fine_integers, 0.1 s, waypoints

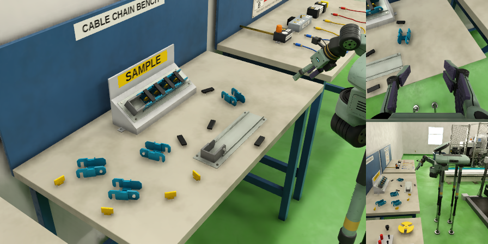R 520 -160 176, 59 -2 -81, -14 -99 -8, 76. Base. Camera -205 1179 930, 60 -57 -56, -69 -72 0
52000,-15971,17557,-29435,2449,-9677,7591,0,0,0

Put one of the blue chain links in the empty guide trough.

61801,-11504,13557,-29253,2604,-11618,7485,-4,-2,-1
